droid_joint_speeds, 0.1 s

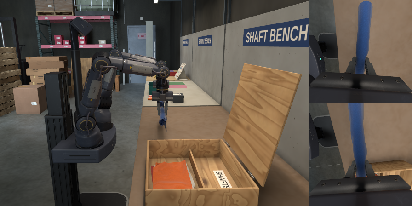R joints -20 23 -10 82 -16 80 -75, 484 -190 1015, 0 0 -100, 100 -1 0, 26. L joints -40 26 -39 83 -4 77 94, 483 192 1016, 1 0 -100, 100 0 1, 26. Torso joints 436. Base. Camera 461 -1456 1374, -2 97 -23, 100 1 -1

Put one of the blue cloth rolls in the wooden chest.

[0.00, 0.00, 0.00, 0.00, 0.00, 0.00, 0.00, 0.85, 0.00, 0.00, 0.00, 0.00, 0.00, 0.00, 0.00, 1.00, 0.000, 0.010, -0.041, 0.00]
